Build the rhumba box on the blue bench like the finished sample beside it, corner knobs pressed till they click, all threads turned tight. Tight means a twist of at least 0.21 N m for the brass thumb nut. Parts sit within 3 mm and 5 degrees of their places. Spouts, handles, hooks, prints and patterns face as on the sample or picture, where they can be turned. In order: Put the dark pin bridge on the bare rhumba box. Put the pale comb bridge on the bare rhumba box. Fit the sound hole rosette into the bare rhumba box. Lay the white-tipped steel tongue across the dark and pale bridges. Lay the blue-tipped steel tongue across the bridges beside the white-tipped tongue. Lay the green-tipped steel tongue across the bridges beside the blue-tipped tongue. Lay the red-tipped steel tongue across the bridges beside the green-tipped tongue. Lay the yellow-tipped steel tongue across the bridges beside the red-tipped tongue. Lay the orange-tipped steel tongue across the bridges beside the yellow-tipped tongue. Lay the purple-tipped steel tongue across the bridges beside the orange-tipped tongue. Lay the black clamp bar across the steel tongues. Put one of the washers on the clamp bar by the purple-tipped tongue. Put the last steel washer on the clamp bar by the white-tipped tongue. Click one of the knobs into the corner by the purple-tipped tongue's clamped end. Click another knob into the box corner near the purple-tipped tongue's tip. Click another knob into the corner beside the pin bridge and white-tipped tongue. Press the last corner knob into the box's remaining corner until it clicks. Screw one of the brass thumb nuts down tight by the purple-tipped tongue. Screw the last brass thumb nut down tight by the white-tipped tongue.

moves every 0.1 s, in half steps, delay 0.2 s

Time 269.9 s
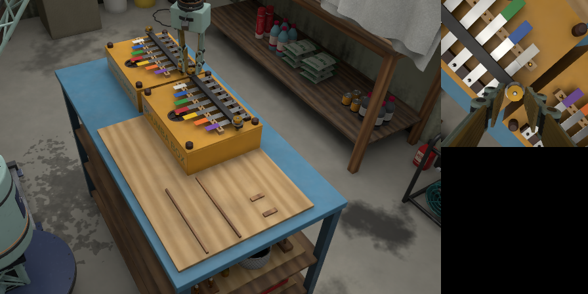C543 R476721600500600500406500534039e387583543

R500500500500416500500
R500500500500416500500
R500500500500416500500
R500500500500416500500
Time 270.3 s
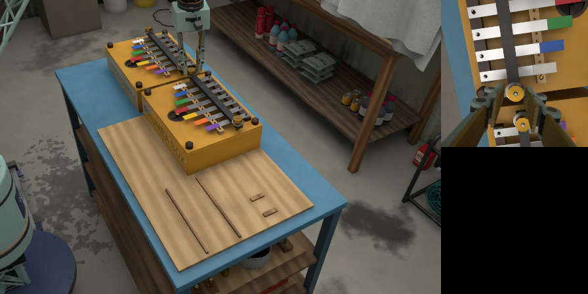C543 R476721600500600500405500468039e387583543

R500500500500416500500
R500500500500418500500
R500500500500418500500
R500500500500416500500
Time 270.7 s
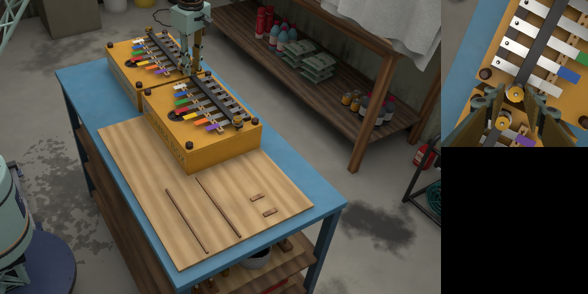C543 R476721600500600500434500425039e387583543

R500500500500416500500
R500500500500416500500
R500500500500418500500
R500500500500418500500
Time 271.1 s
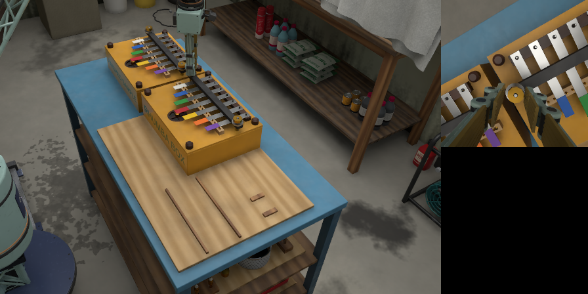C543 R476721600500600500496500400039e387583543

R500500500499416498500
R500500500499416498500
R500498500500416500500
R502500499500416500500
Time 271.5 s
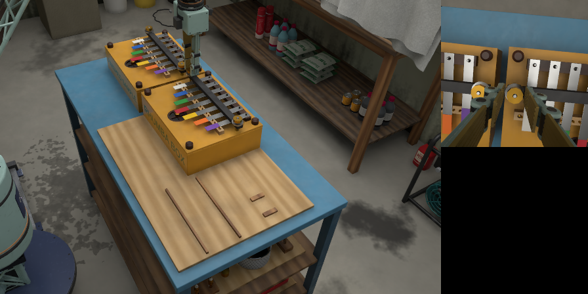C543 R476721600500600500553500415039e387583543

R500500500500418500500
R500500500500418500500
R500500500498416501500
R500500500500416500500
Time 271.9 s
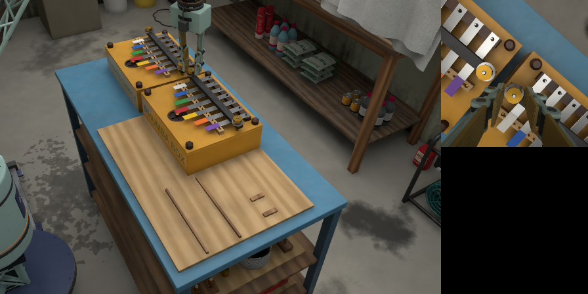C543 R476721600500600500592500460039e387583543

R501500502500416500500
R500500500500418500500
R500500500500416500500
R500500500500416500500
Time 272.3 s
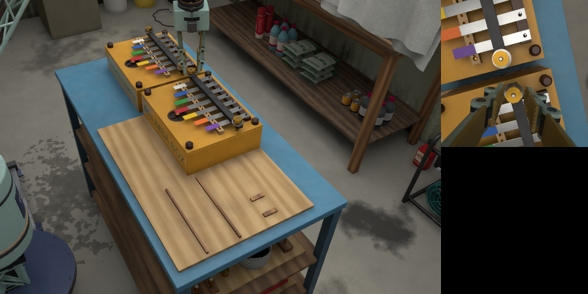C543 R476721600500600500598500519039e387583543

R500500500500416500500
R500500500500418500500
R500500500500418500500
R500500500500416500500
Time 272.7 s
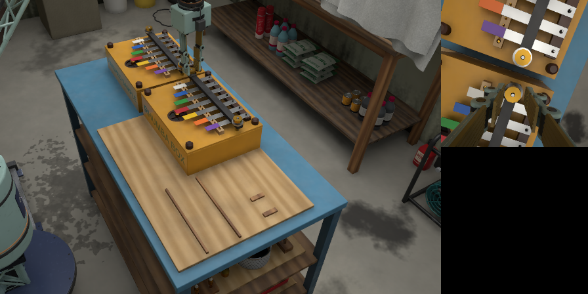C543 R476721600500600500570500572039e387583543

R500502500500416500500
R500500500500416500500
R500498500500418500500
R500500500500424500500
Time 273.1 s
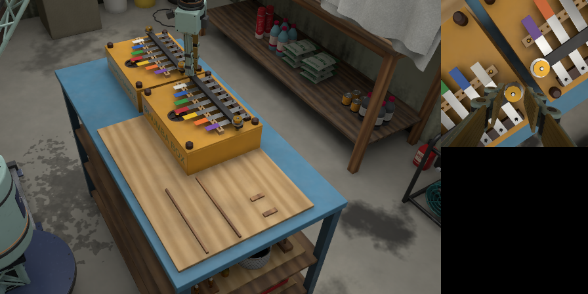C543 R476721600500600500517500599039e387583544

R500500500500440500500
R500500500500460500500
R500500500500482500500
hold
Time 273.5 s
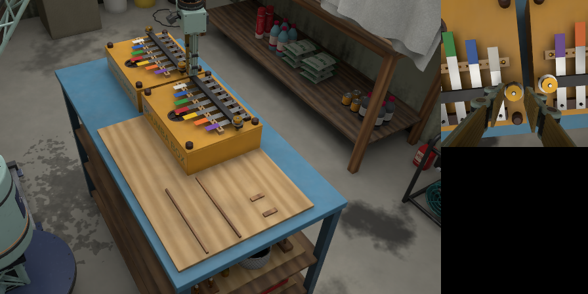C543 R476721600500600500468500595039e387583544

R500500500500500500500
R500500500500500500484
hold
hold
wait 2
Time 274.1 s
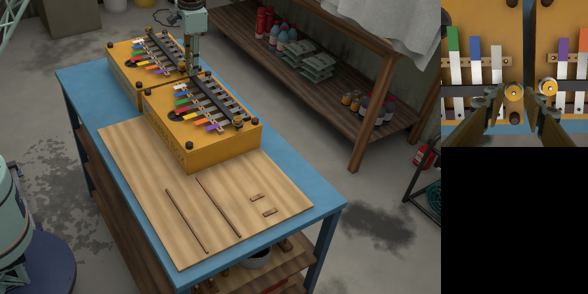C543 R476721600500600500464500593035e387583544

hold
hold
R499500502502500499490
R499500502500506500500
R499500502500520500500
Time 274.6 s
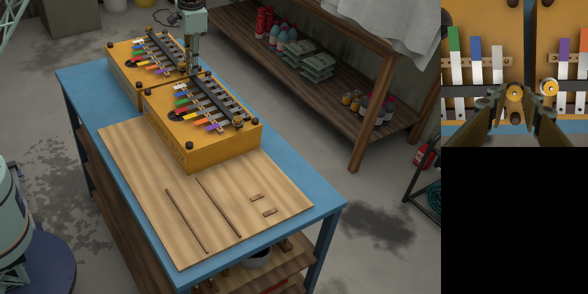C543 R476721600500600499464501593030e387583544

R499502502502540501500
R499502502502562499500
R499502502500578500500
R499502502502584499500
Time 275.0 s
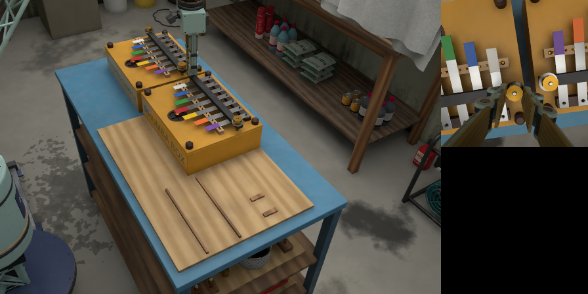C543 R476721600500600499483501598030e387583543

R499502504502586499500
R499500504502584499500
R499500504502584499500
R500500506502586499500
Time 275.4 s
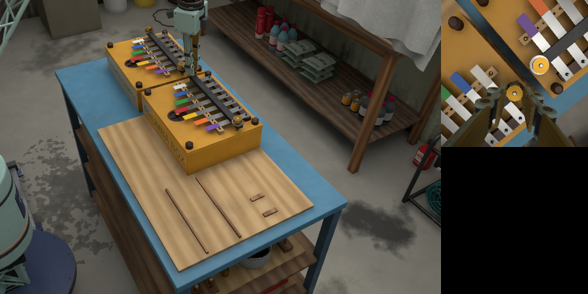C543 R476721599500600499540501591030e387583543

R500500506502586499500
R500500506502586499500
R500500508502584499500
R500500508501584498500
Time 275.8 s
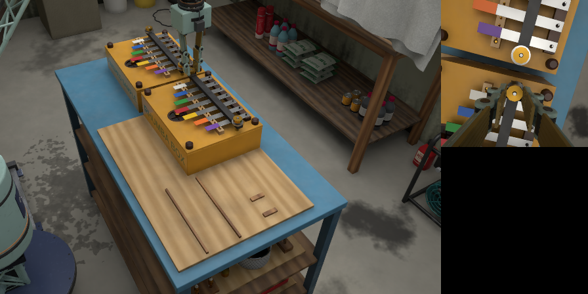C543 R476721599500600499581501559030e387583543

R502500508501586498500
R502500508501586498500
R502500508501584498500
R503500510501584498500
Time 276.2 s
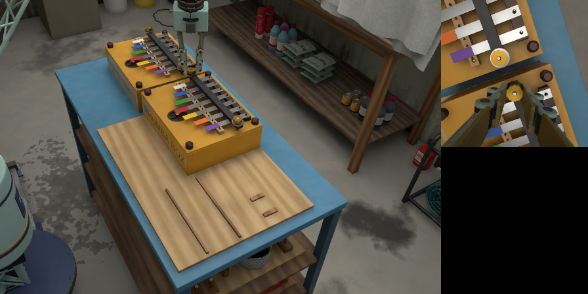C543 R476721599499600499600501495030e387583543

R505500509501586498500
R504500507501586498500
R504500507501584498500
R504500507499584498500
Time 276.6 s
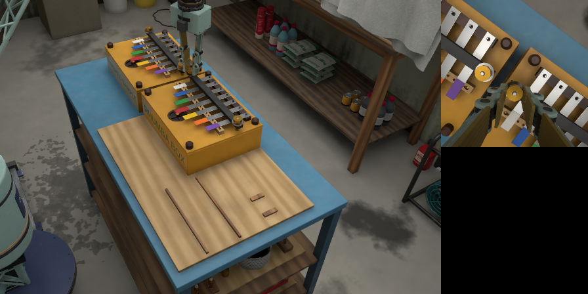C543 R476721599499600500579500439030e387583543

R504500507499586498500
R504500505499586498500
R506500505499584498500
R506500505499584498500
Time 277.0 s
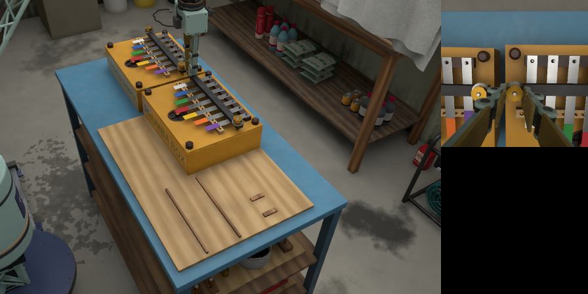C543 R476721599499600500531500405030e388583543

R506500505499586498500
R505500503498586499500
R505500503498584499500
R505500503498584499500
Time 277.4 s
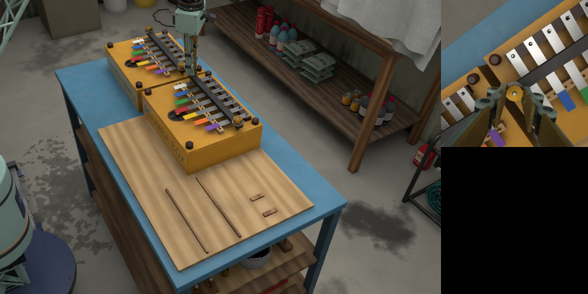C543 R476721600499600501479501402030e387583543

R504500501498586499500
R504500501498586499500
R504500501498584499500
R504500499498584501500
